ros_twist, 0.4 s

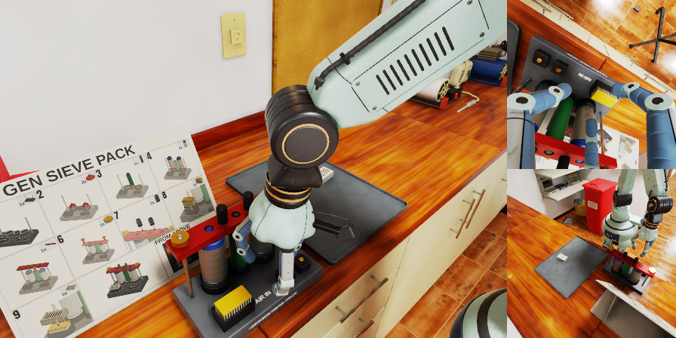R 332 296 163, 12 2 -99, 6 100 3, 61, tips 0 -38 146, 33 19 147, -33 19 146. Base. Camera 98 545 570, 62 -56 -55, -68 -73 -2

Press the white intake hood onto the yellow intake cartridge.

twist: {linear: {x: -0.001, y: -0.267, z: 0.005}, angular: {x: -0.02, y: -0.02, z: 0.07}}
gripper: {position: 0.061}
thumb: {thumb_x: 0.000, thumb_y: 0.000, thumb_z: 0.000}
index: {index_x: 0.000, index_y: 0.000, index_z: 0.000}
middle: {middle_x: 0.000, middle_y: 0.000, middle_z: 0.000}
cmd_vel: {linear: {x: 0.000, y: 0.000}, angular: {z: 0.000}}
